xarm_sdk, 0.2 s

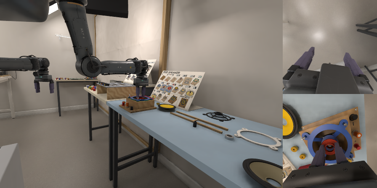R 366 -535 882, 0 0 -100, -46 89 0, 31. L 428 179 874, 0 0 -100, 0 -100 0, 94. Camera -510 -545 1055, 98 0 -18, 1 -100 4
right.set_servo_cartesian([366.3, -534.9, 882.1, 179.9, 0.1, -152.4])
right.set_gripper_position(279)
left.set_servo_cartesian([428.0, 179.4, 874.2, 180.0, 0.0, 0.0])
left.set_gripper_position(850)

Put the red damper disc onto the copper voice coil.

right.set_servo_cartesian([365.4, -535.0, 876.4, 179.9, 0.1, -152.4])
right.set_gripper_position(2)
